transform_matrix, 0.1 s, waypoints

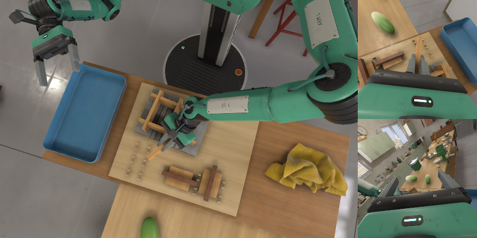R 605 -248 404, 76 65 -7, 58 -72 -38, 110. L 637 71 182, 65 -30 -70, -43 -90 0, 11. Camera 700 180 1051, -19 -11 -97, -45 90 -2
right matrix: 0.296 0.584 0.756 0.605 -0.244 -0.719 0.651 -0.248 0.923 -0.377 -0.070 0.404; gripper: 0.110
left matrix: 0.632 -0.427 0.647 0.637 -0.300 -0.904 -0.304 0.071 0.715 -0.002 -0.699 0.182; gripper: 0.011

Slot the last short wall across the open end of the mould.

right matrix: 0.295 0.584 0.756 0.605 -0.243 -0.720 0.650 -0.248 0.924 -0.376 -0.070 0.404
left matrix: 0.687 -0.193 0.700 0.597 -0.137 -0.981 -0.136 0.095 0.714 -0.003 -0.701 0.186; gripper: 0.000
